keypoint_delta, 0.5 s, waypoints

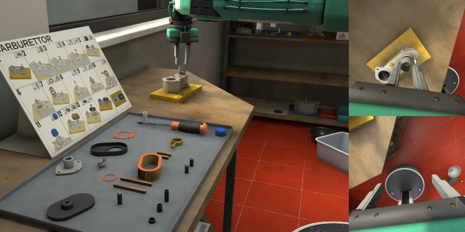R 337 145 1360, 0 100 0, 60 0 80, 110. L 32 283 1376, 0 100 0, 97 0 23, 26. Base. Camera 404, 0 34 94, 100 -1 0

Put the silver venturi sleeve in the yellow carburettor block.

R500500500500500500500500500 L501506497474499495525499508 B500500500
